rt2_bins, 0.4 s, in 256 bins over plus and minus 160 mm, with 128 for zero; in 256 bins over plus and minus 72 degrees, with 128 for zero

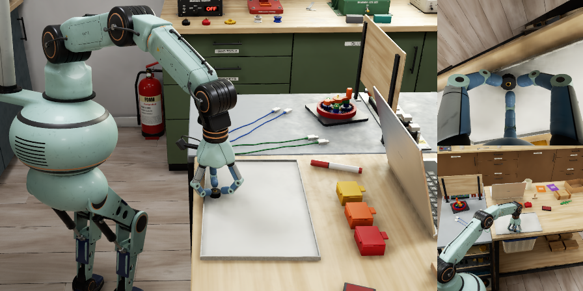R -304 -634 893, -1 0 -100, 88 -47 -1, 28, tips 0 -23 131, 18 11 131, -18 11 131. Base. Camera -1291 -1092 1621, 80 36 -48, 41 -91 0

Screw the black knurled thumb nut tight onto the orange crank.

0 137 123 128 128 128 128 197 128 128 128 128 128 128 128 128 128 128 128 128
